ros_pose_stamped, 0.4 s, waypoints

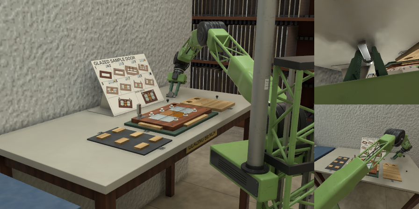R 1025 8 -3, -36 41 -84, -73 -68 -1, 28. Base. Camera -965 892 497, 90 -35 -25, -37 -93 0
pose: {position: {x: 1.0247, y: 0.0078, z: -0.0029}, orientation: {x: -0.880, y: 0.380, z: 0.259, w: 0.119}}
gripper: {position: 0.0280}
base: {forward: 0.0000, left: 0.0000, turn_left: 0.000}

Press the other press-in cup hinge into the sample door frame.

pose: {position: {x: 1.0248, y: 0.0076, z: -0.0029}, orientation: {x: -0.880, y: 0.380, z: 0.259, w: 0.119}}
gripper: {position: 0.0070}
base: {forward: 0.0000, left: 0.0001, turn_left: 0.000}
